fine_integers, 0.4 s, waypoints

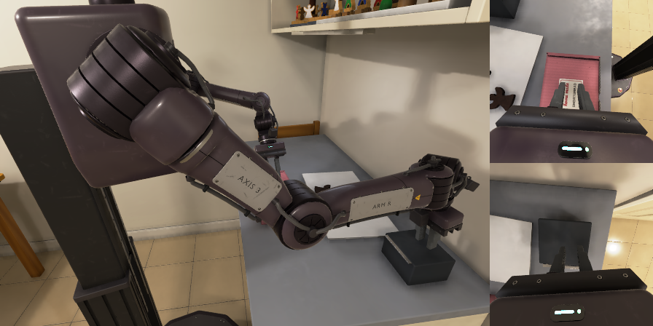R 664 -230 116, 17 -1 -99, -7 -100 0, 22. L 437 191 134, -9 -58 -81, -98 19 -3, 24. Base. Camera 102 -540 607, 26 85 -46, 94 -32 -6
66391,-22984,11615,31224,-1066,2663,2200,43719,19143,13377,16587,-20316,5707,2421,0,0,0

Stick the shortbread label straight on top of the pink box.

66352,-22918,11644,31219,-1066,2666,2200,45244,27338,16562,16576,-20273,5712,6012,3,3,5
